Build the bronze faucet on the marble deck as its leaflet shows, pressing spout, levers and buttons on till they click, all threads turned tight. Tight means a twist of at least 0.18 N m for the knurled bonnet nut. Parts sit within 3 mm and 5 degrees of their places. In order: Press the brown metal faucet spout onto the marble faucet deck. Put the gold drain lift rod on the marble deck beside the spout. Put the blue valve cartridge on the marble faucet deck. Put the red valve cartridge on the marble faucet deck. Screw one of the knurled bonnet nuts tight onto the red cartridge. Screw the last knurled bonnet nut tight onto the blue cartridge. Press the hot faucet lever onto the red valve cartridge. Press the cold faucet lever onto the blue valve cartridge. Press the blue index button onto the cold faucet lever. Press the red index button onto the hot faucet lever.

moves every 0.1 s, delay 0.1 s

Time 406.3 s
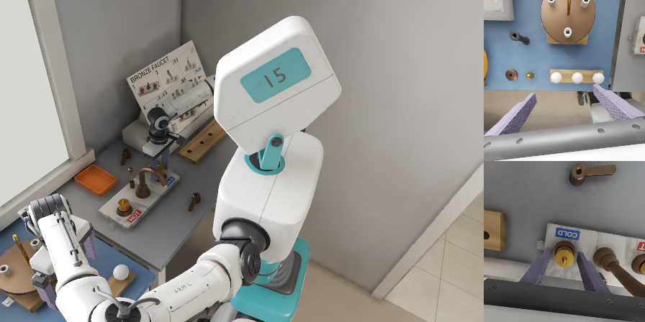C544 R458760491500600500455500411058e518666527 L430716354500600500532500595128e476637296

R500471500500499500500
R500460498500497500500
R497449495500491500500
R494443490500482499500
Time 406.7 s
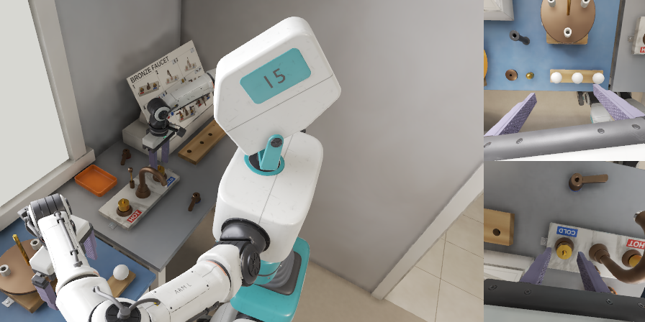C544 R458748490499600500456500410058e520660528 L430716354500600500532500595128e476637296

R490444483500470499500
R488450478500460500500
R487462475500455500500
R486473474500453499500e480490482
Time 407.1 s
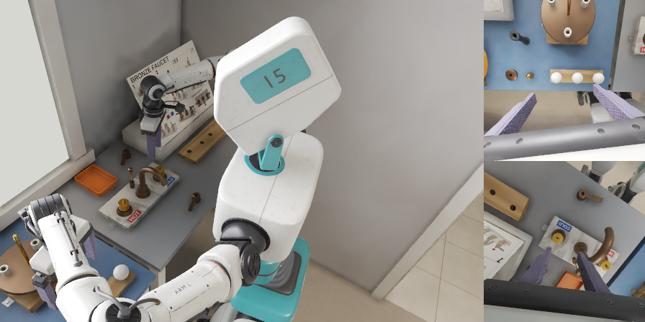C544 R454722482499600500506500400058e516651522 L430716354500600500532500595128e476637296

R485483474500452500500e479493481
R485489474500452500500e480498482
R485495474500453500500e480502482
R485500474500453500500e481504482
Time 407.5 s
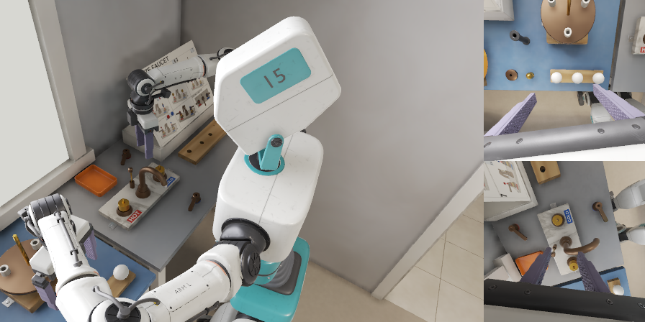C544 R448715472500600500564500423058e509649516 L430716354500600500532500595128e476637296

R485506474500452500500e482506482
R486511474500452500500
R486517475500453501500
R485525475499453501500
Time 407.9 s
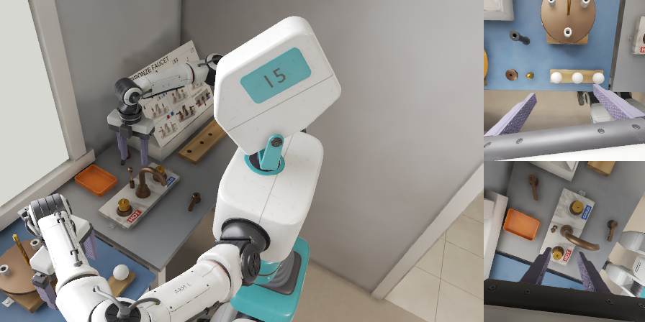C544 R442717460501600500599500484058e500651507 L430716354500600500532500595128e476637296

R485536475499454500500
R487546476500457500500
R490554482500467501500
R494556489500479501500
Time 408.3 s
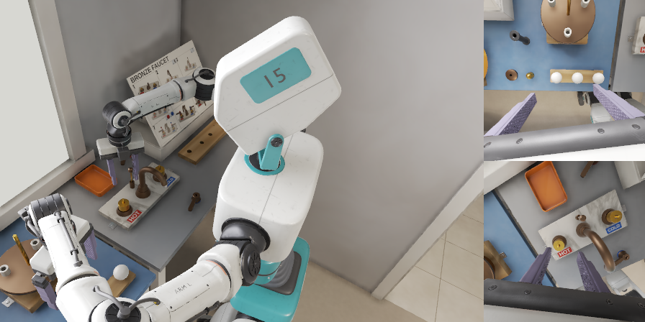C544 R436732450501600500587499550058e493661498 L430716354500600500532500595128e476637296

R497547496500490501500
R499534499
R500524500
R500519500500500500500
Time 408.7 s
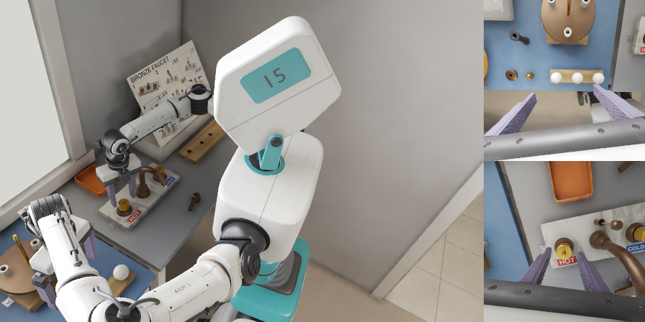C544 R435754447500600500575500566058e490673495 L430716354500600500532500595128e476637296

R500515500
R500511500
R500505500
hold
